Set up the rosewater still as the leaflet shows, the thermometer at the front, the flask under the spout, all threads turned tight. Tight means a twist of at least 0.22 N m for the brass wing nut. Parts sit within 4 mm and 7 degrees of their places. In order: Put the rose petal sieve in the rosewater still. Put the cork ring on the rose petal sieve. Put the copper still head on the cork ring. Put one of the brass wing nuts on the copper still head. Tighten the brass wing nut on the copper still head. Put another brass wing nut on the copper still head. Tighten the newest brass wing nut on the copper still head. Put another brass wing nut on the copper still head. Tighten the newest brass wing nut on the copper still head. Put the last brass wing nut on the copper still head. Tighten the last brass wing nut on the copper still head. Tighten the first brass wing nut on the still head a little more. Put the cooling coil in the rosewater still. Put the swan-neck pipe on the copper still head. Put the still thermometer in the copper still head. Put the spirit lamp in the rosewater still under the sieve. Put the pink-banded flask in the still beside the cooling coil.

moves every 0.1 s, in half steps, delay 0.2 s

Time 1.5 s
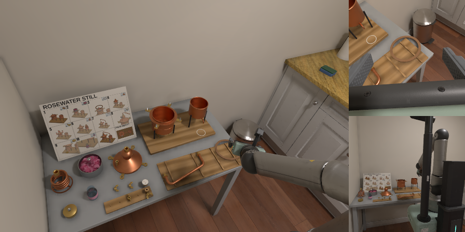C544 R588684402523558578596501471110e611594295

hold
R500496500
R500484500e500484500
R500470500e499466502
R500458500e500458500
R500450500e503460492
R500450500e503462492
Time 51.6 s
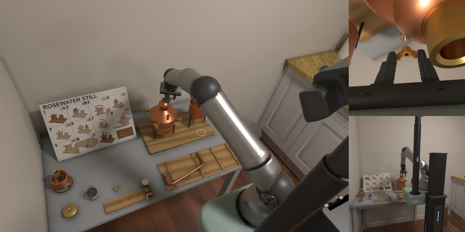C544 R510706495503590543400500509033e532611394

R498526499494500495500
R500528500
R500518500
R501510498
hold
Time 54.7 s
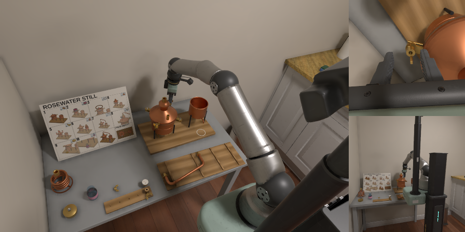C544 R510709496496599509494509401041e553619416

R495502541
R520500537
R540500527
R548500505
R546500484
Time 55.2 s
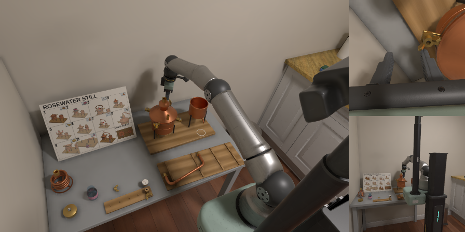C544 R507710504495600509494508401041e551632421

R530500465
R505500456
R478500462
R460500473e472498484
R451500496
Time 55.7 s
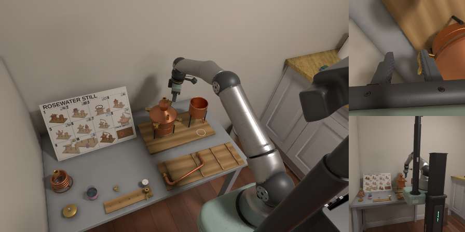C544 R516710500495599510494509401040e556620418

R449500515
R469502532
R492500541
R519500539
R540502527
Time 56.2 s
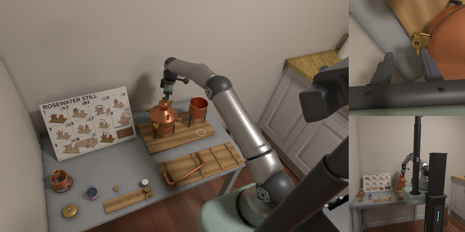C544 R505710500495600509494509401042e549627418

R551500505
R548500485
R532500466
R509500457
R481500461
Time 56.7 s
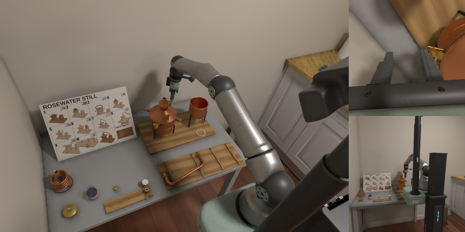C544 R514711504495599509494509401041e554626420

R460500473
R449500495
R449500515
R469502532
R492502541
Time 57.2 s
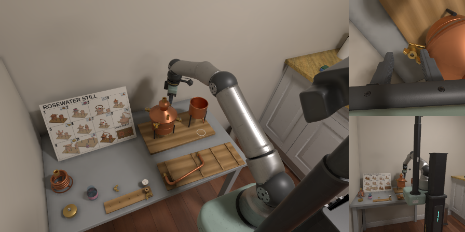C544 R509711497495599509494509401041e551621416

R519500539
R540500527
R551500505
R548500485
R532500469
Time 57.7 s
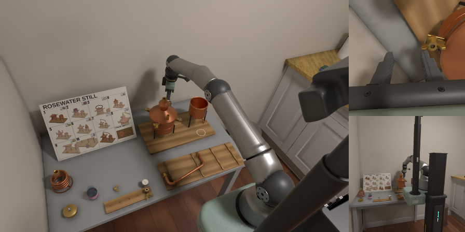C544 R509711505495599509494508401042e552632421

R508500459
R481500461
R461500472
R450500493
R449500515
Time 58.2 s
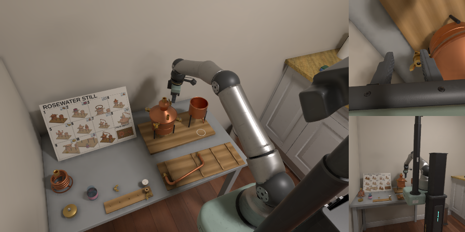C544 R514711498495599510494509401040e554619417

R468502531
R492502541
R519500539
R539500528
R550500507
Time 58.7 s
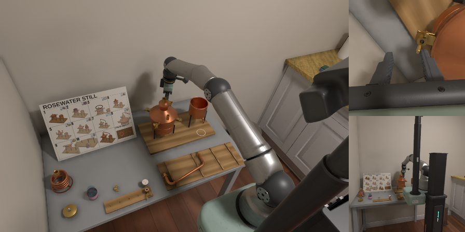C544 R505711502496600509494508401042e550631420

R549500487
R532500469
R508500459
R481500461
R461500472
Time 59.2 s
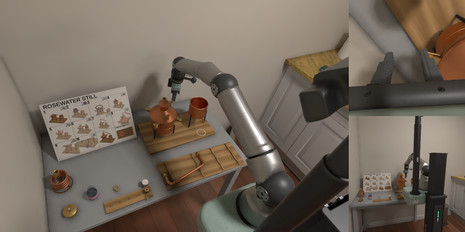C544 R516711501495599510494509401040e555621418

R450500493
R450500511
R475504507494500498500
R504504495489500495500
R521504485489500495500
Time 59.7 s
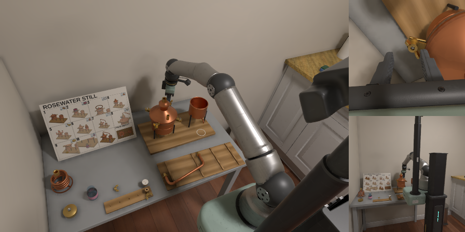C544 R507711498495599509494509401041e550624417

R524506480489500495500
R517504487
R505502496
hold
hold
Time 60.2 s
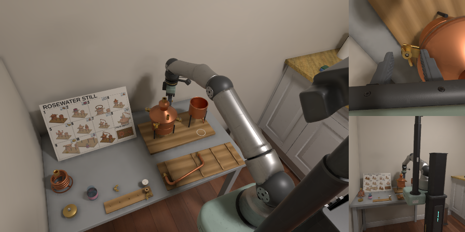C544 R510713495500600500494500400041e551626418

R500500500500500500477
hold
hold
hold
R500500500500508500500
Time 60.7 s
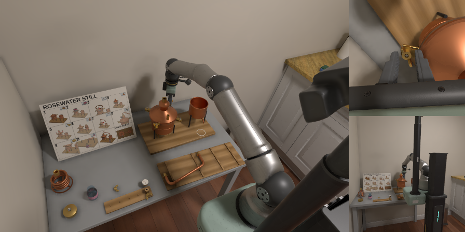C544 R510712494500600500494500400018e551626418

R500500500500538500500
R500498500500570500500
R500498500500584500500
R500498500500586500500
R500498500500586500500
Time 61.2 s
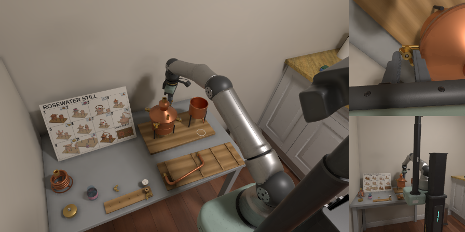C544 R510712495500600500466500406019e550626418

R500498500500588500500
R500498500500588500500
R500498500500580500500
R500498500500550500500
hold
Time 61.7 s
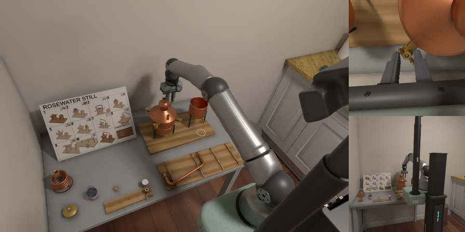C544 R510712495500600500407500462021e546627416

hold
R500498500500504500500
hold
hold
hold
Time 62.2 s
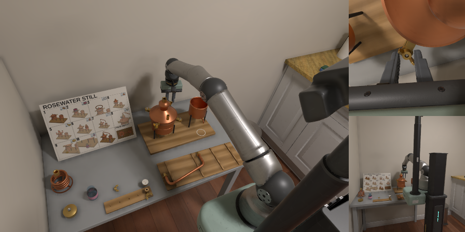C544 R510712495500600500402500483022e545627415

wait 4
R500498500500502500530
hold
R500498500
hold
R501488498e495494494
